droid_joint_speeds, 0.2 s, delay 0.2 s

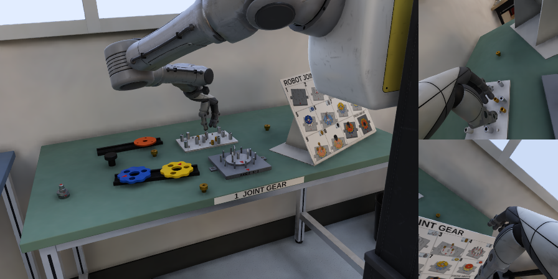R joints 47 89 -38 115 -108 66 -137, 559 -359 353, 0 0 -100, 100 0 0, 104, tips 9 -10 133, 25 112 135, 7 113 135, -11 113 131. L joints 53 47 -69 91 70 -40 -3, 686 151 88, -1 0 -100, -56 83 1, 24, tips 15 -30 134, 25 -70 136, 7 -70 135, -11 -43 71. Torso joints 881. Base. Camera -458 552 514, 88 -30 -37, -35 -94 -5

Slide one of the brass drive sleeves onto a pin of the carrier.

[0.00, 0.00, 0.00, 0.01, 0.00, 0.00, 0.01, 0.00, 0.000, 0.000, 0.000, 0.000, 0.000, 0.000, 0.000, 0.000, 0.000, 0.000, 0.000, 0.000, -0.02, -0.12, 0.01, -0.20, 0.13, 0.06, -0.24, 0.88, 0.000, 0.018, 0.010, 0.004, -0.010, 0.005, 0.000, -0.002, 0.008, 0.000, 0.004, 0.003, 0.001, 0.000, 0.000, 0.00]
